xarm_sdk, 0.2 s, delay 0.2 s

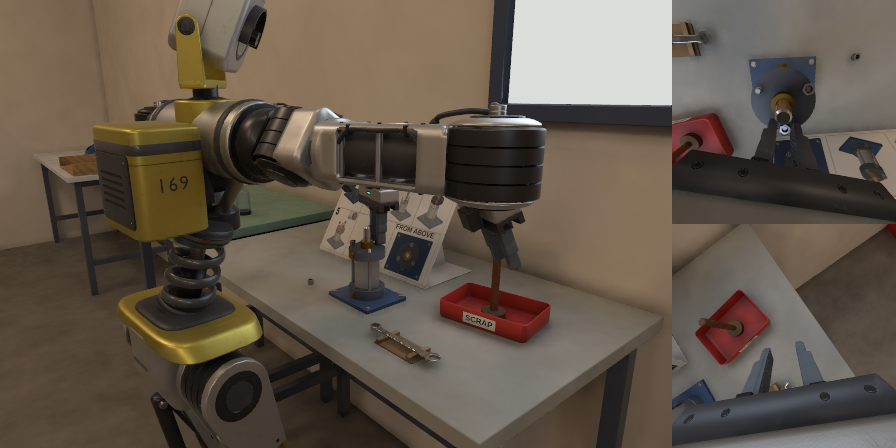R 361 -378 199, 37 -18 -91, -45 -89 0, 32. L 432 -22 143, 0 0 -100, 36 93 0, 19. Base. Camera -364 -765 473, 64 72 -26, 74 -67 -2
right.set_servo_cartesian([360.7, -378.0, 198.9, -179.7, -24.2, -26.7])
right.set_gripper_position(251)
left.set_servo_cartesian([432.3, -22.4, 142.5, 179.8, 0.0, 159.2])
left.set_gripper_position(148)
base.move(0.0, 0.0, 0.0)

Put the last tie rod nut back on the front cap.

right.set_servo_cartesian([360.9, -377.9, 199.0, -179.7, -24.2, -26.7])
left.set_servo_cartesian([432.4, -21.4, 158.6, 179.9, 0.0, 162.6])
left.set_gripper_position(129)
base.move(-0.1, 0.0, 0.0)
